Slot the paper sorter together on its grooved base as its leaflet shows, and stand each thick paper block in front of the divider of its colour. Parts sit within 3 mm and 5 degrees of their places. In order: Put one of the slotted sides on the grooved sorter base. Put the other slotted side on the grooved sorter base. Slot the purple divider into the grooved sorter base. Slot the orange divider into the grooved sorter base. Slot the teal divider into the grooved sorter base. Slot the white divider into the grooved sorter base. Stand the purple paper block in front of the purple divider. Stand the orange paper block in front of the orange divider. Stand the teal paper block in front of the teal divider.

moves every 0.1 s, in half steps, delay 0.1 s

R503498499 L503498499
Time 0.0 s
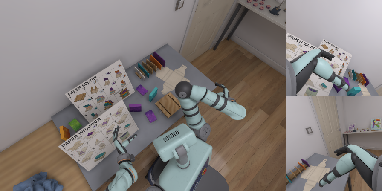C564 R606701361437553557565497576080t513490603i518589604m503590605e554673344 L480691295542527587591493458081t513510603i518411604m503411605e444714196

R504494497 L504494497
R504484497502500501500e503500515 L504484497e505488496
R509472496501500503500e514494528 L505472496502500501500e509476491
R520462488503500504500e520472513 L507464495e511466488
R526450482504500505500e522452489 L508458498e513460489
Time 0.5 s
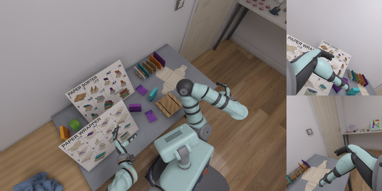C564 R608696360436552557566497575080t513490603i518589604m503590605e558670347 L481686294542526587591494458081t513510603i518411604m503411605e446709194

R528436477505500507500e524436477 L504450497e515452490
R532428474507500508500e528430470 L502446496499500502500e515450490
R528434477505500507500e525436470 L503452499e513454493
R525440479505500507500e522440476 L502454501e513458493
R523444483505500507500e523442478 L500456500e512458491
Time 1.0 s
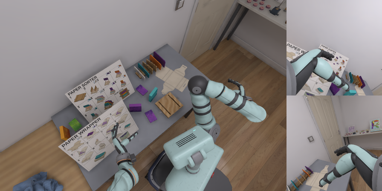C564 R615678353433544560566498575080t513490603i518589604m503590605e567651339 L481672294542527587591495458081t513510603i518411604m503411605e450695191

R525446484504500505500e522444480 L501458498e512460491
R523452483504500505500e521446482 L503460499e511460492
R523450483503500506500e521446482 L502458501e511460492
R523448483503500506500e521446482 L500456500e510460494
R520450484504500505500e520448484 L501460498e511462492
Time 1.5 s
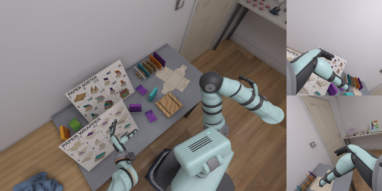C564 R621663349431537561566499575080t513490603i518589604m503590605e574634333 L481661294542527587591495458081t513510603i518411604m503411605e454684189

R520450484504500505500e520448484 L503458499e510460494
R519452485504500505500e519450485 L502460501e510460494
R521452486504500505500e520450484 L500458500e510460494
R520454488503500504500e519452485 L500460500e509462496
R518454487503500504500e517452486 L503460499e509462496
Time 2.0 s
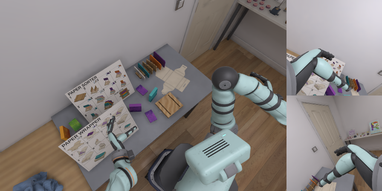C564 R626650345429532563566498575080t513490603i518589604m503590605e580620328 L481650294542527587591495458081t513510603i518411604m503411605e456672187

R517454486503500504500e517452484 L500458500e509462496
R517454486503500504500e517452486 L500458500e508462498
R518454487503500504500e517452486 L502458501e508460498
R517456489503500504500e516454488 L502462501e508462498
R515458490503500504500e515456490 L500462500e506464497
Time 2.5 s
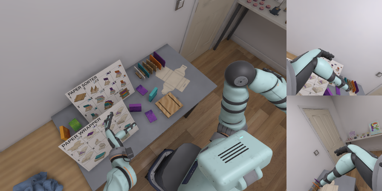C564 R630638341428528563566498575080t513490603i518589604m503590605e585606324 L481639294542527587591495458081t513510603i518411604m503411605e459661186

R514458491503500504500e515456490 L500460500e506462497
R514456491503500504500e515454490 L500460500e505462498
R512458491e514454491 L500462500499500497500e506462497
R511464492501500503500e515456497 L501468498e505464496
R507474495e514464499 L503478499e505474496
